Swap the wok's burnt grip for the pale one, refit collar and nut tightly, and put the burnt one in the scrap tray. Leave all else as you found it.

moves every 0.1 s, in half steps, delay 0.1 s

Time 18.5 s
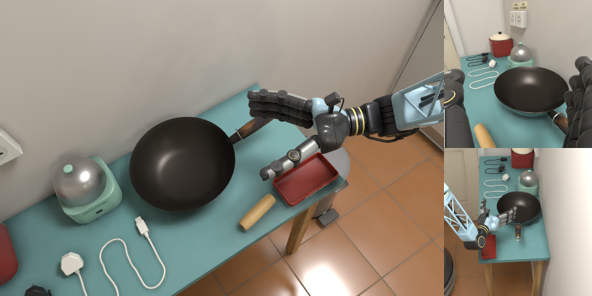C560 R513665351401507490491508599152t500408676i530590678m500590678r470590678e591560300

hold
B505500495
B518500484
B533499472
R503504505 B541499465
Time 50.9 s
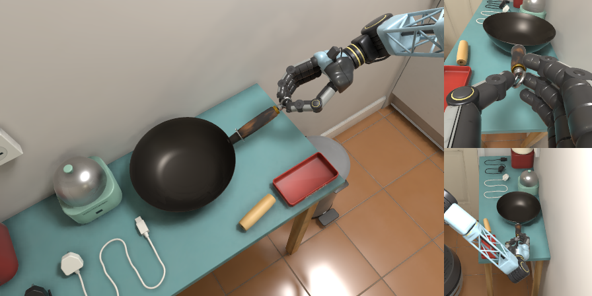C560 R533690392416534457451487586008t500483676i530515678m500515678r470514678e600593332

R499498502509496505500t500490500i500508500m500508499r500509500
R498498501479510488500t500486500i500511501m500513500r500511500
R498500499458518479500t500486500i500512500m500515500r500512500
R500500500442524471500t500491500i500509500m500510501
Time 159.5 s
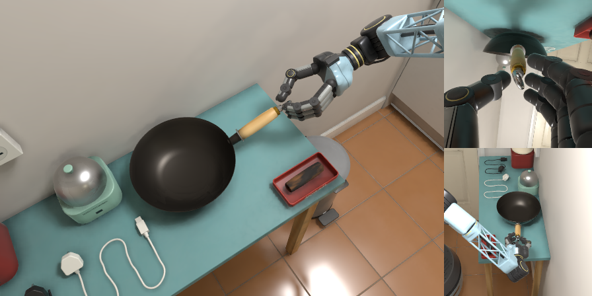C560 R532690391416535458550516415028t500473675i530525678m500525677r470525678e601593332

R500500500571470535500i500506500r500506500
R500498500578468539500m500502500
R500498500578468539500t500499500
R502500501578468539500
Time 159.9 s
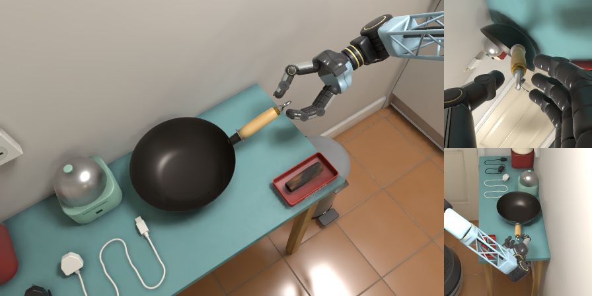C560 R532690391416535458554568450040t500467676i530530678m500531678r470530678e608596331

R502500501580466540500
R502500501581466542500e545530490
R500500500581466542500
R500500500581466542500
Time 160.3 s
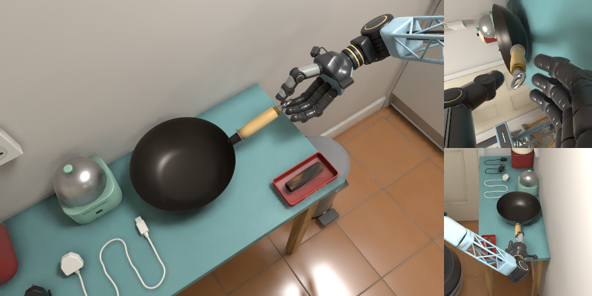C560 R532690391416535457533594511040t500467676i530531678m500531678r470531678e617601329

R501500498581466542500
R500500500581468542500e543538488
R502500501581468542500
R502498501584466541500i500499500r500499500
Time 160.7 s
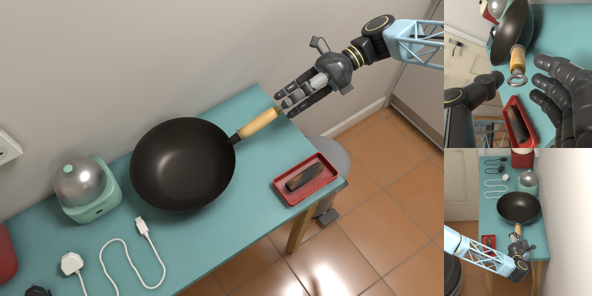C560 R532690391416534458502579561040t500467676i530531678m500531678r470531678e623607327

R500500500586464542500t500504500i500496500m500497500r500496500
R500500500585464543500t500507500i500495500m500493500r500495500e534552489
R500500500585464543500t500510500i500495500m500490500r500495500
R502500501585466543500t500505500i500495500m500496500r500495500
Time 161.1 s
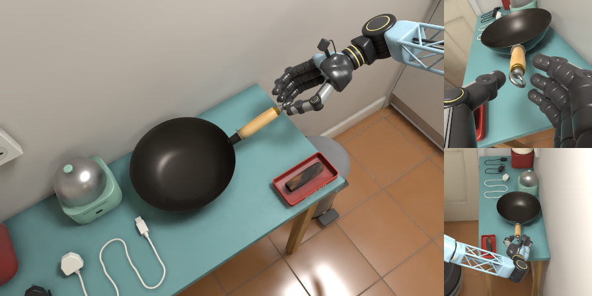C560 R532690391417535457464524590032t500471676i530527678m500527678r470527678e630616325

R501500498585466543500t500505500i500495500m500496500r500495500
R501500498585464543500t500502500i500499500m500499500r500498500e526562489
R500500500572470538500t500501500i500499500m500500501r500499500
R500500500539484522500m500501500r500499500
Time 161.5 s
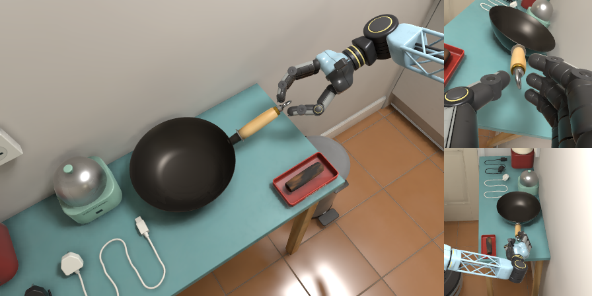C560 R532690391416535458445452569022t500476676i530523678m500523678r470523678e638630321

R500500500513494506500t500506498i500496499m500497499r500496499
Rt500501500i500499500m500499500r500499500
Rt500502500i500499500m500499500r500499500
R500500500500500500500t500498501
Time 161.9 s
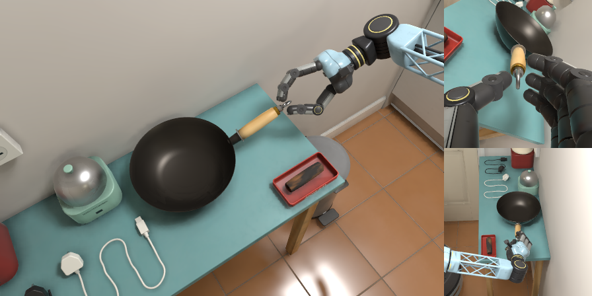C560 R532690391417535457445446564019t500479675i530521678m500522678r470521678e638631321

R501500498503500503500t500502501i500496500m500497500r500496500
R502500499505498504500t500504500i500495500m500495500r500495500
R502502499500500500500i500495500r500495500
R500500500497502497500t500504500i500496500m500495500r500496500
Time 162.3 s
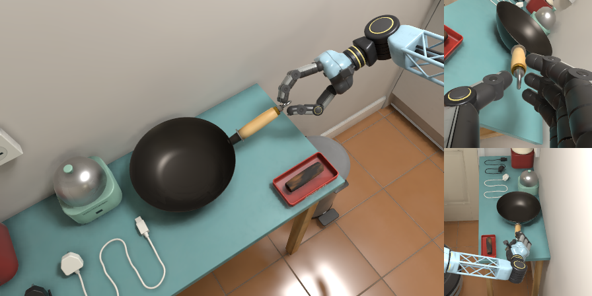C560 R533690391416535458445445563013t500481676i530517678m500518678r470517678e638631321

R500500500495502496500t500505498i500497499m500498499r500497499
R502498501489504495500t500500501i500499500m500499500r500499500
R500500500476510489500t500501500i500499500m500499500r500499500
R498498499458518479500t500506498i500497499m500497499r500497499
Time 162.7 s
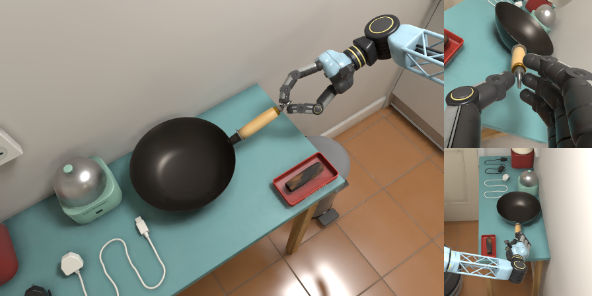C560 R533690391416535458446453570009t500483676i530515678m500516678r470515678e638629321

R498498499436526469500t500500501i500499500m500499500r500499500
R498498499422532461500t500499500r500501500
R500500500417534457500t500497501r500501501
R500498500417534457500e472452511
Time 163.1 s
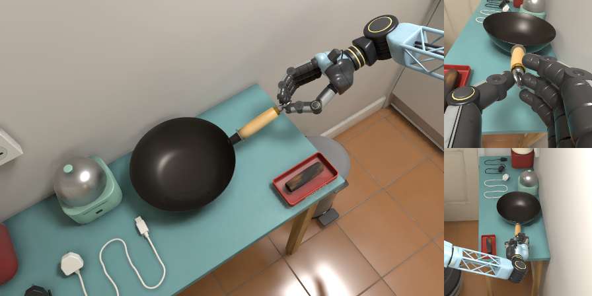C560 R533690391416534458458510590008t500483676i530514678m500515678r470514678e633619324

R498498499417534457500
R498500499417534457500m500499500
R498498499417534457500
R498500499416536459500
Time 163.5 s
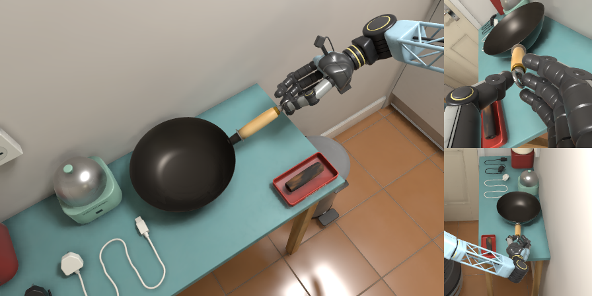C560 R533690391416535457492569572009t500483676i530514678m500515678r470514678e626609326

R498500499417536457500m500498500
R498500499417534457500
R498500501417534457500t500501500e461470512
R498500501418534460500m500498500
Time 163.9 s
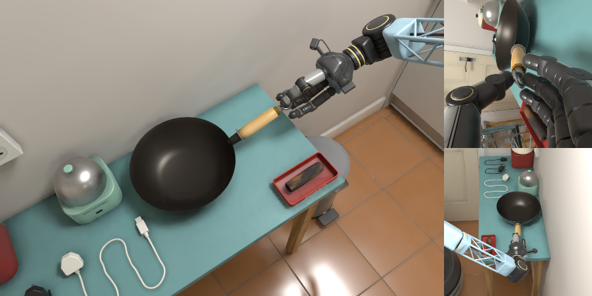C560 R532690391416535458530594517009t500482676i530514678m500515678r470514678e618601328

R500500500420534460500
R498500499420532460500
R498500499419532458500t500502500
R498502499419532458500m500498499
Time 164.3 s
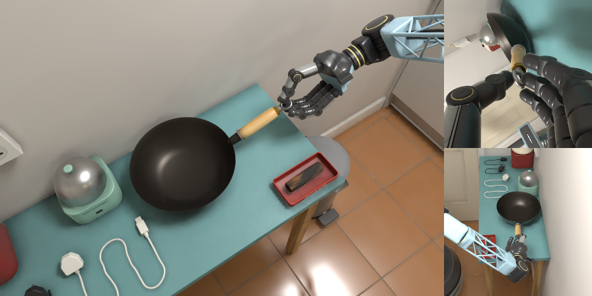C560 R533690391416535458552573456009t500482676i530514678m500515679r470514678e609596330

R498500499420532460500
R498500499422532461500m500498499
R498502499422532461500
R498500499428530462500t500500499i500501500m500499499r500501500e471490506
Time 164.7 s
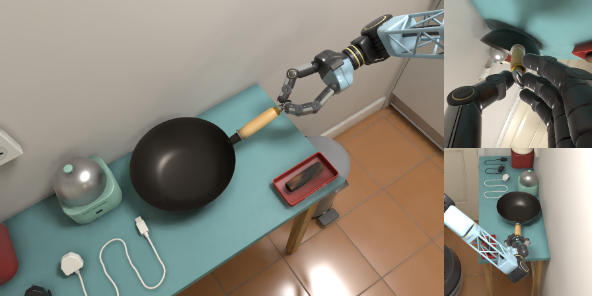C560 R532690391416534458550519416008t500483676i530514678m500515678r470514678e601593332

Rt500496499i500505500m500503499r500505499
R501500498495502496500t500491499i500508500m500508499r500508499
R501500498524490511500t500486499i500511500m500513499r500511500
R501500498542482521500t500487500i500512500m500514500r500512500
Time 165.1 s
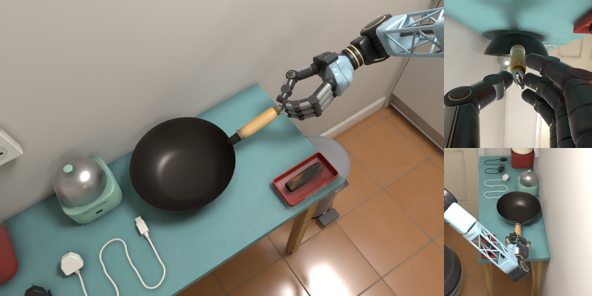C560 R532690391416535458547506412021t500477675i530521678m500521677r470521677e600592332

R502500501559476532500m500510501r500510501
R502500501572470538500m500505501
R502500501578468539500i500503500r500503500
R500498500578468539500
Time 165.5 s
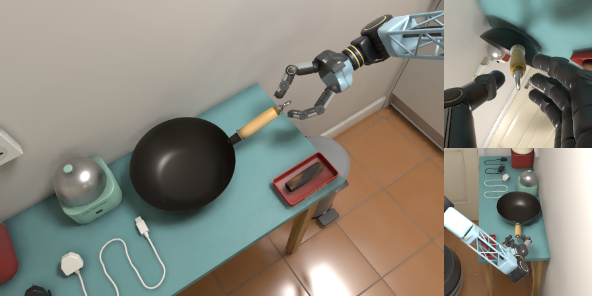C560 R532690391416535457555557438039t500468676i530530678m500530678r470530678e606595331

R500500500578468539500
R500500500580466540500
R501500498581466542500e547530489
R500500500581466542500
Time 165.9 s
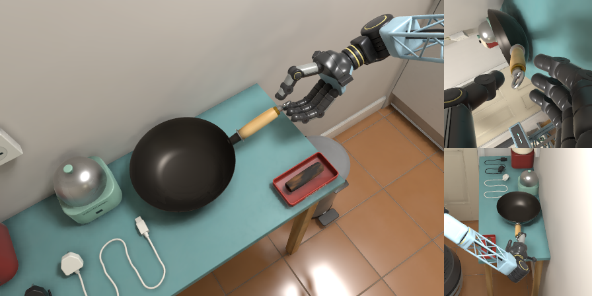C560 R532690391417535457541591495039t500468676i530531678m500530678r470531678e614600329

R504500501581466542500
R500498500581466542500
R500500500581468542500
R502500501581468542500
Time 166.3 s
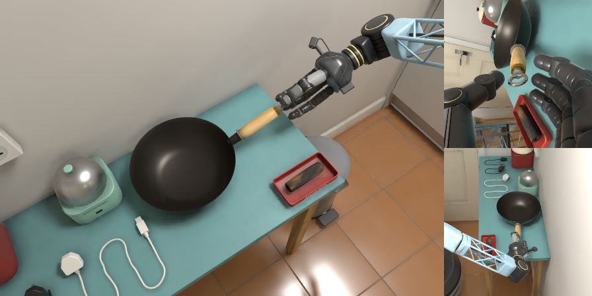C560 R532690391416535457506583555039t500468676i530531678m500530678r470531678e623606327

R502500501582466540500e542542485
R500500500584466541500t500503500i500497500m500496500r500497500
R500500500585466543500t500507500i500493500m500493500r500493500
R500500500585464543500t500509500i500490500m500495500r500490500
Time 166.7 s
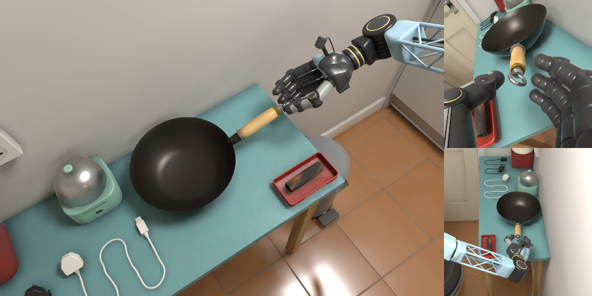C560 R532690391416535458473541587037t500469676i530530678m500529678r470530678e629613325

R500500500585464543500t500504500i500496500m500495500r500495500
R500500500585464543500t500504500i500496500m500495500r500495500
R501500498585464543500i500499500m500498500r500499500e527558487
R500500500572470538500t500500501i500500501
